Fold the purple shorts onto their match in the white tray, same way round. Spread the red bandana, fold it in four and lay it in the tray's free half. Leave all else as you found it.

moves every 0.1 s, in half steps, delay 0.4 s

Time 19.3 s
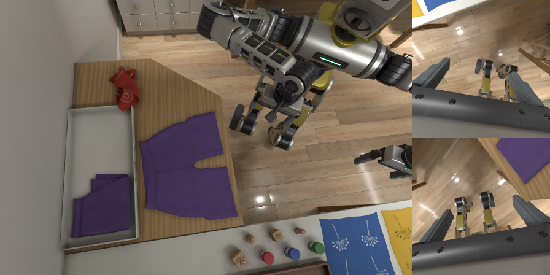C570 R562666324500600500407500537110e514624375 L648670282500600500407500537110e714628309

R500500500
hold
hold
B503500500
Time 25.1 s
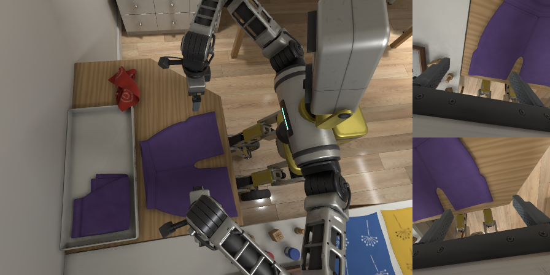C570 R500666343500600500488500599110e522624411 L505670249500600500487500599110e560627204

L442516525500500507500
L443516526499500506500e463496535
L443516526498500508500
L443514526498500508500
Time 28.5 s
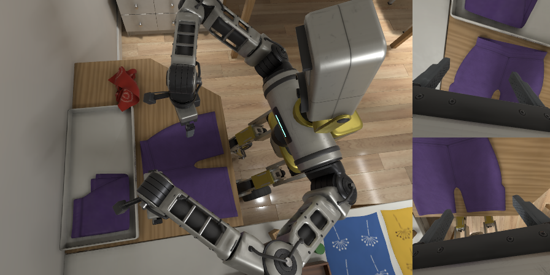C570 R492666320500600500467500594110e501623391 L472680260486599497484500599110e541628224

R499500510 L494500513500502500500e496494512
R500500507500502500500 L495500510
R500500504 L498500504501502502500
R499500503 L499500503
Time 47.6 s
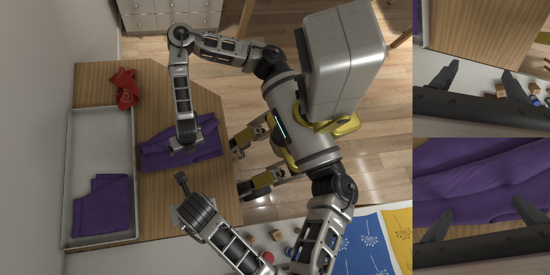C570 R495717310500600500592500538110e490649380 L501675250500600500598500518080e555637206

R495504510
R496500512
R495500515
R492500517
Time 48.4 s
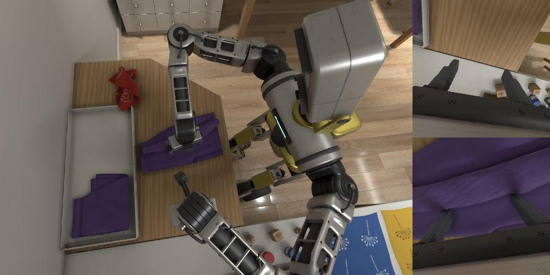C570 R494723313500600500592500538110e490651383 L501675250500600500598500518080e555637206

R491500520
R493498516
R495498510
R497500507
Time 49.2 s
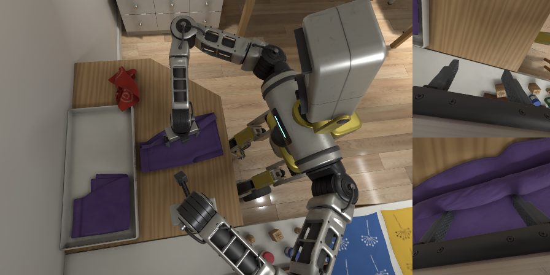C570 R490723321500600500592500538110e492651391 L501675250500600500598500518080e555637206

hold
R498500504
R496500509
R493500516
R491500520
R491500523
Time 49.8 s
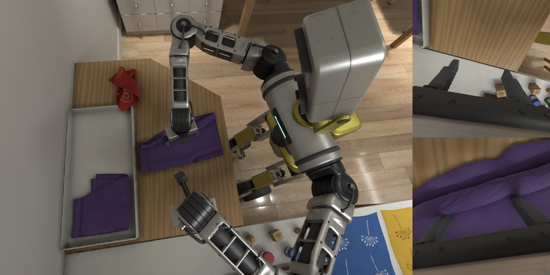C570 R490723322500600500592500538110e492651392 L501675250500600500598500518080e555637206

R492498521
R491498520
R491498520
R491498520
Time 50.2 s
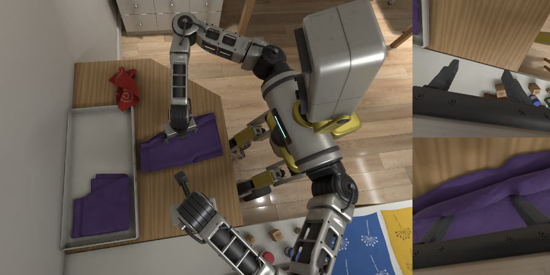C570 R489723325500600500592500538110e493651395 L501675250500600500598500518080e555637206

R492498517
R494498513
R496498509
hold
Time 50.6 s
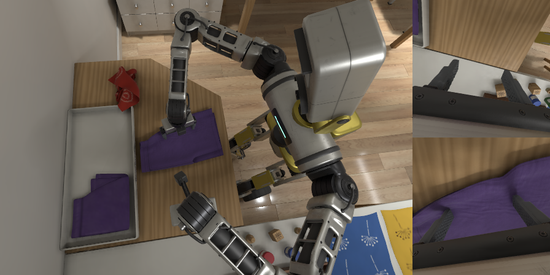C570 R487722330500600500593500538110e495651399 L501675250500600500598500518080e555637206

hold
hold
R500494500497502499500 L499506513502500499490
R499488503496502498500 L498512527504500500500e491498508
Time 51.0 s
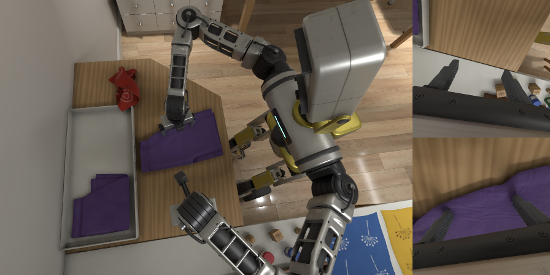C570 R486722332500600500592500538110e496651402 L501675250500600500598500518080e555637206

R500480504496504498500e506488510 L497518544506500501500
R500474504494504499500e510486515 L497522556507500503500
R500474504493504497500e511488517 L498526560508500502500
R502476506493506497500 L497528559507500500500
R502478503493506497500 L496530557507500500500
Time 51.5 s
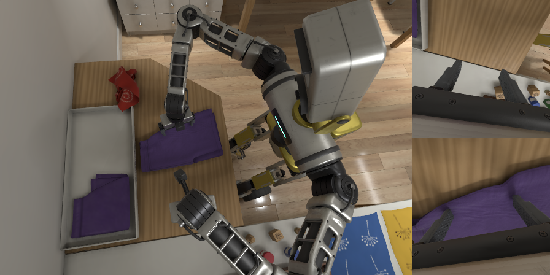C570 R486721333500600499593500537110e497651403 L500676253500600502598500518070e554637207

R502484503493504497500 L496532557508498502500
R502488503493504497500 L496532557508498502500
R502490503494506499460 L497532556508500502500
R502494503493506500500 L496532554508500502500
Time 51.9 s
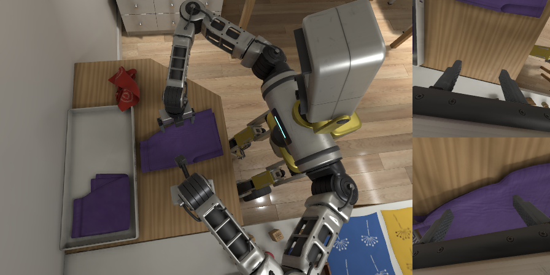C570 R486715334502600494594500534110e499648407 L500681266499600507598500518070e549639210

R503498501492506498500 L496534554508500502500
R506500501491506496500 L496536554508500502500e481518519
R508500502491506496500 L497538552508500502500e481518522
R511500502492506498500 L498538549508500502500e482522521
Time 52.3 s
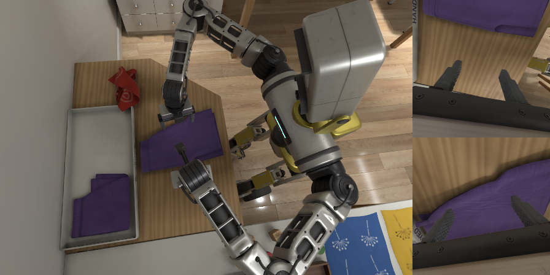C570 R486712334503599489595500530089e501648410 L499689278498599512598500519070e544643215

R510502501492506498500 L496540550510500501500e484524520
R510500501491506496500 L496542550510500501500
R513500501491506496500 L497542547508500502500
R513500501492504498500 L499538543507500503500
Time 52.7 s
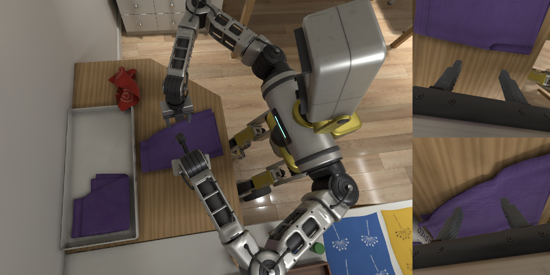C570 R487712335504598483597500526070e504649414 L498696290496598518598500519070e539647219

R512500500493504500500 L499534536507500503500
R508500502494504499500 L498526527506500501500
R506500501 L498518520
L499510510503500501500
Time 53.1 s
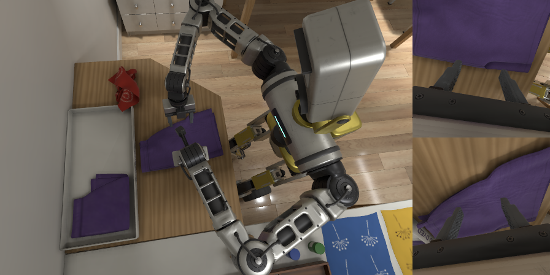C570 R490712335505597476598500521070e507650417 L497705301496597525598500519070e536653224

R502500499
hold
hold
R500506500 L500504500
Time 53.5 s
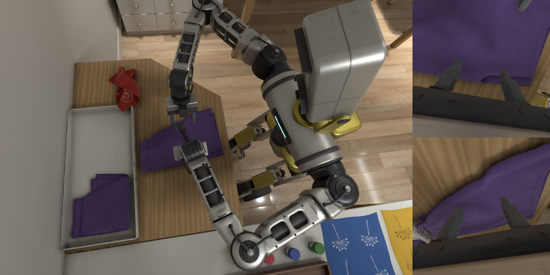C570 R492712335505596472598500519070e509651420 L497711307495596528598500519070e534657228

R500510500 L500510500
R499516498 L498516501
R501520497 L498520501
R501522497 L501522502
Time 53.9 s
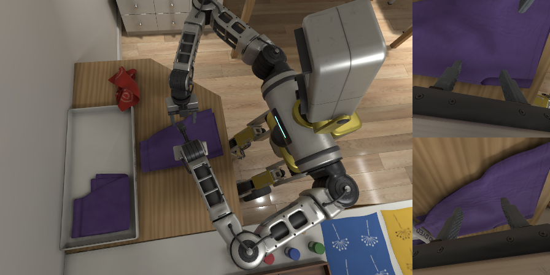C570 R492712335506596472598500519070e509651420 L497712308495595529598500519070e534657228

R499522498 L501522502
R500522500 L499522503
R502522499 L499522503
R501520497 L501520502
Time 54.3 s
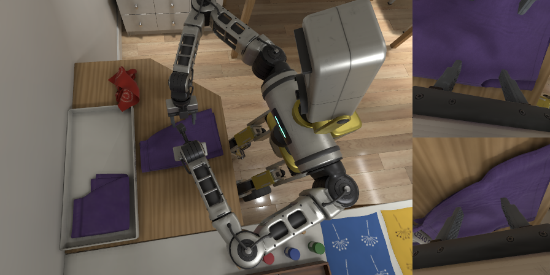C570 R492715335506596472598500519070e508652419 L497715308494595529598500519070e534659228

R499518498 L501518502
R499514498 L498512501
R502508499 L498508501
hold
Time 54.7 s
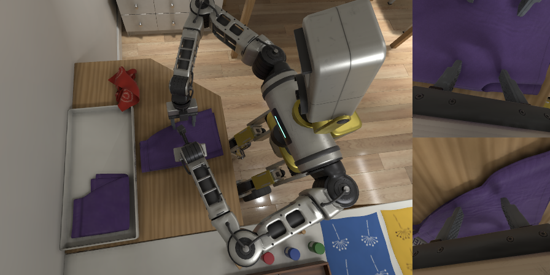C570 R492720335506596472598500519070e508654419 L497720308494595529598500519070e534662229

R500502500 L500502500
hold
hold
R500502500 L500502500
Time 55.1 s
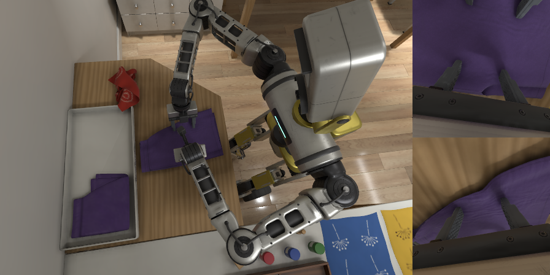C570 R492723334506596472598500519070e507655418 L497723308495596529598500519070e534663229

R500504500498500501494 L500502500500500500494
hold
hold
hold
R500502500502500499494 L500502500500500500494
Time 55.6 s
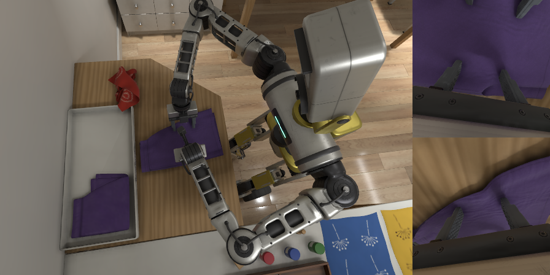C570 R492723334505596472598500519069e507655418 L497723308494596529598500519070e534664229

hold
hold
R500502500500500500495 L500500500500500500495
hold
R500504500500500500494 L500502500500500500494
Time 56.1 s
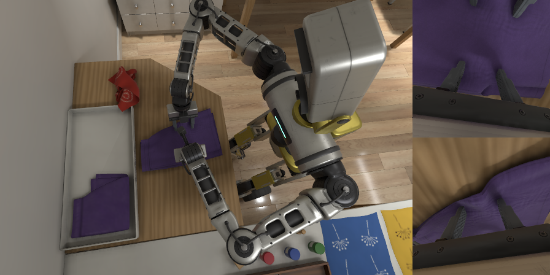C570 R492723334505596471598500519058e507655418 L497723308494596529598500519058e534664229

hold
hold
R500502500500500500494 L500500500500500500494
hold
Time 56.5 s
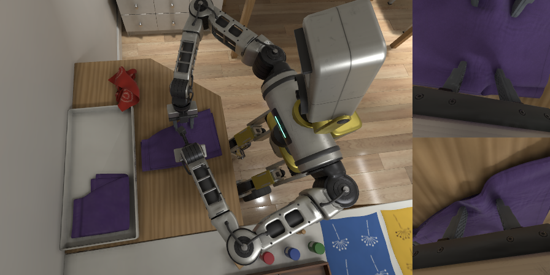C570 R492723334506596472598500519054e507655418 L497723308494595529598500519053e534664229

hold
R498504501500500500495 L498502501500500500495
hold
hold
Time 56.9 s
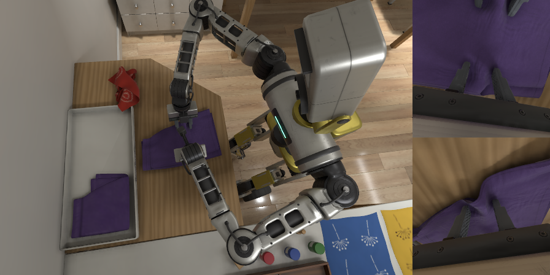C570 R492723334505596472598500519042e507655418 L497723308494595529598500519042e534664229

R500502500500502500494 L500502500499500498494
hold
R501504502500500500500 L500500500500500500500
hold
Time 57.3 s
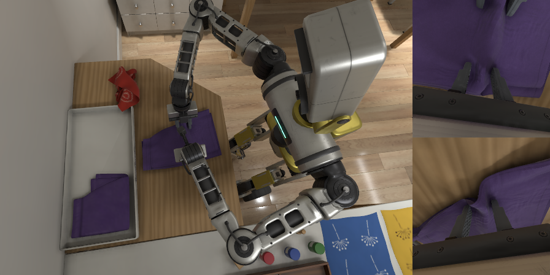C570 R492723334505596471598500519037e507655418 L497723308494595529598500519037e534664229

R500502500500500500494 L500502500500500500494
hold
hold
hold
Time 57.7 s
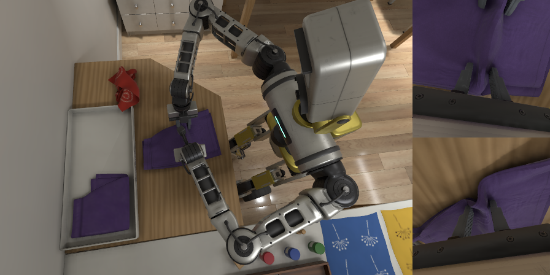C570 R492723334505596471598500518031e507655418 L497723308495596529598500519031e534664229

R500504500500500500494 L498502501500500500495
hold
hold
hold
R501504502500500500495 L500502500500500500494
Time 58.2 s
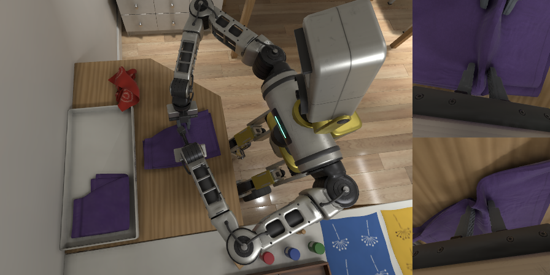C570 R492723334505596471598500518026e508655418 L497723308495596529598500519025e534664229

hold
hold
hold
R501504502502500499492 L500502500500500500493
R501504502502500499492 L500502500500500500493
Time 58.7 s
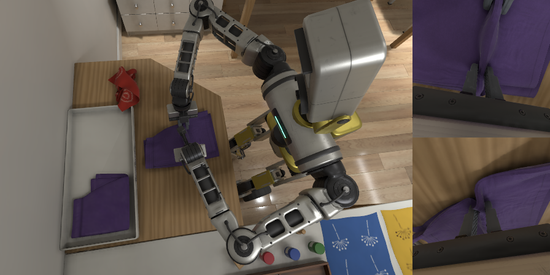C570 R492723334505596471598501518015e508655418 L497723309495596529598500519015e533664229

R500504500502500499495
R500504500500500500495
hold
hold
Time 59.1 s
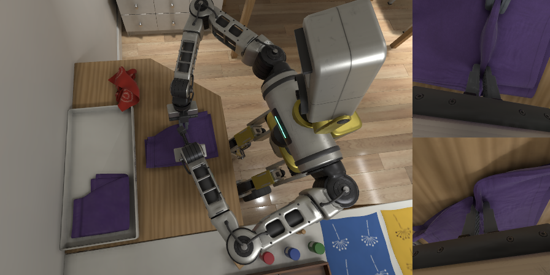C570 R492723334505596471598501519009e508655418 L497723309495596529598500518008e533664229

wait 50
R499494503 L499492498e499486498
R501482502 L499482498
R500470500 L500468500
R500460500 L500460500
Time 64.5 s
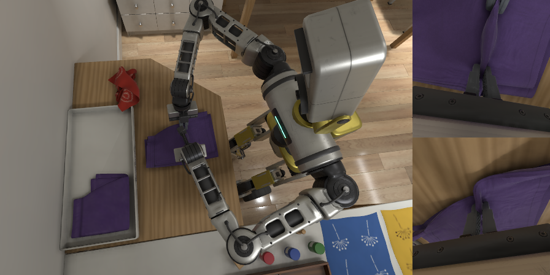C570 R492723334505596471598501518006e508655418 L497723309495596529598500518008e534664229

R500454500 L500456500
R500454500e503476501 L500456500
R500456500e502476499 L500454500
R500456500e502486499 L500456500
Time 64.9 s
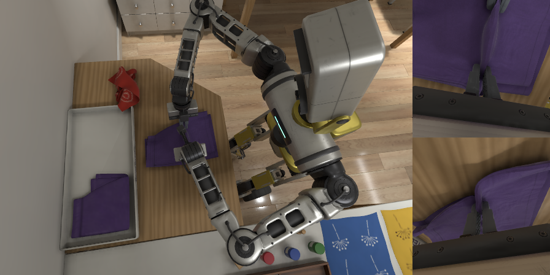C570 R492719334505596471598500518006e508654419 L497719308495596529598500519008e533661229

R500456500 L498456501499500503500
R497456499499500503500 L497456499
R496456498500500504500 L498454497500500504500
R497454495499498506500 L497456495499500506500
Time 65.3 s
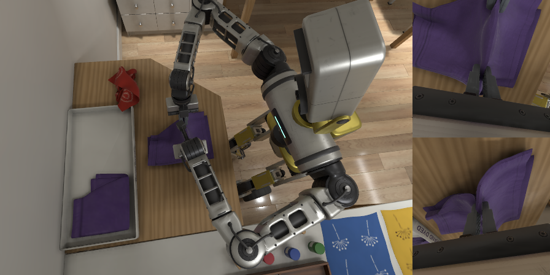C570 R492711334505596471598501518006e509650419 L497711308495596529598500518008e533656228

R495454492499498506500 L493456493499500506500
R492456491499500506500 L493454493499500506500
R491456489499500506500 L491454489499500506500
R491456489499500506500 L491456489499500506500e507468496
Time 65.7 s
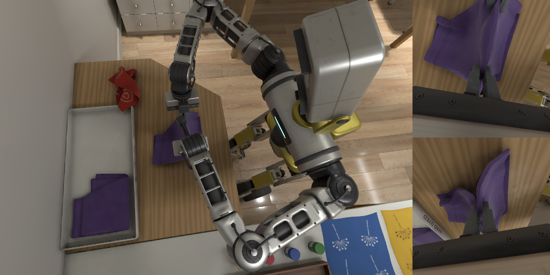C570 R492700334503596471598502518006e509648420 L497700308492596529598502518008e534651228

R491458489499500506500 L490460488499500506500e507472496
R490462488500500507500 L490462488499500506500
R487464487498500508500 L489464486498500508500
R485464484498500508500 L485464484499500510500
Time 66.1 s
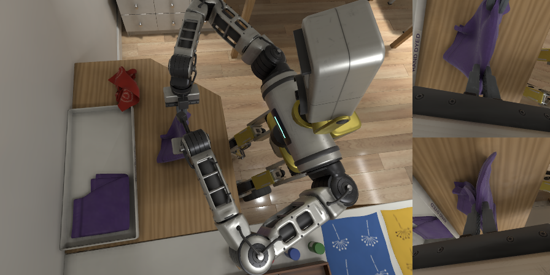C570 R490690332499595470598507519006e509645418 L495690306488595528598507518008e534646228

R484466482499502510500 L483466480499502510500
R481468477498502511500 L479468478498502511500
R478470473498502511500 L477468474498502511500
R477470472499502510500e489476479 L476470473498502508500
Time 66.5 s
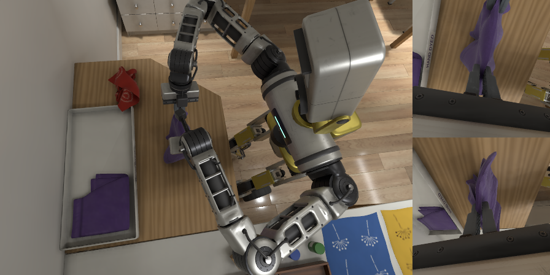C570 R488682330495595469598511519006e507641416 L493682304485595527598510518008e536641226

R478474473499502510500 L476474473498502508500
R479478478498502508500 L480478475498500508500
R484484482497500507500 L484484482500500507500
R490490488499500506500 L487490487
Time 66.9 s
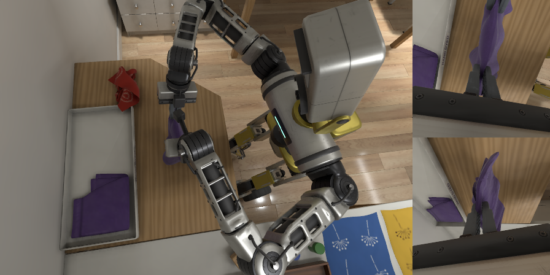C570 R484674325487594468597519517006e505638411 L489674299477594526597520517008e538638224

R494496494 L493496493499500503500
hold
R500500500
hold
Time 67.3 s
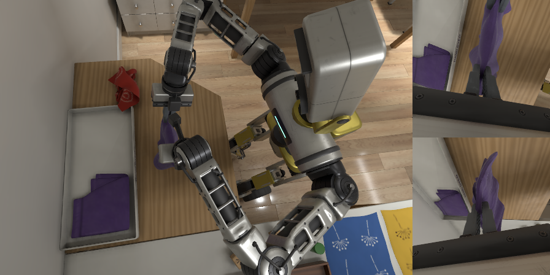C570 R480669320482593467596524515006e503634407 L484669294472593525596524516008e539637222

hold
hold
hold
hold
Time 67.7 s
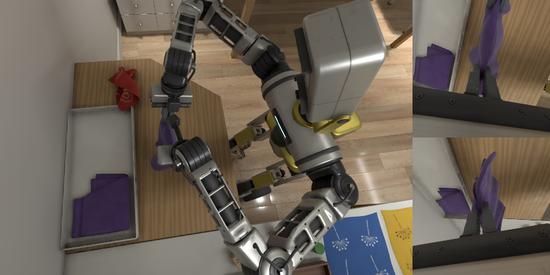C570 R479668319480592467595526515006e502634406 L483669293471592525595526516008e540637222

hold
hold
hold
hold
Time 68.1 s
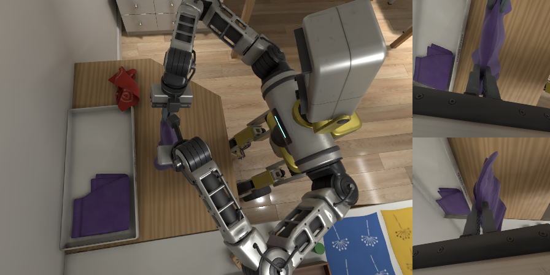C570 R479669319480592467595526515006e502634406 L483669293471592525595526516008e540637222

hold
hold
hold
hold
